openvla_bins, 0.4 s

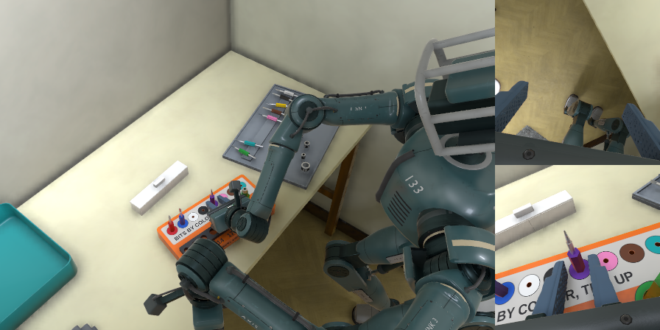R -88 103 1235, -48 -22 85, 84 -41 37, 25. L -68 284 824, 0 66 76, -13 -75 65, 110. Base. Camera 1060, 1 -66 -76

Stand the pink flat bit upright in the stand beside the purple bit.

147 100 99 112 132 115 59 128 128 128 128 128 128 255 128 128 128
